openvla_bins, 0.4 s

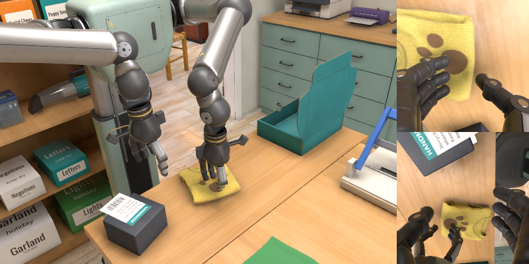R -118 77 922, 14 81 57, -58 -40 71, 80, tips 0 -49 145, 23 48 147, 0 48 147, -23 48 147. L 50 137 994, 4 81 59, 32 55 -77, 33, tips 0 26 145, 23 -25 147, 0 -25 147, -23 -25 147. Base. Camera 706, -7 -85 -52

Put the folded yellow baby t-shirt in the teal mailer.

128 128 128 128 128 128 163 128 128 128 128 128 128 128 128 128 128 128 128 130 135 131 139 125 129 67 128 128 128 128 128 128 128 128 128 128 128 128 128 128 128
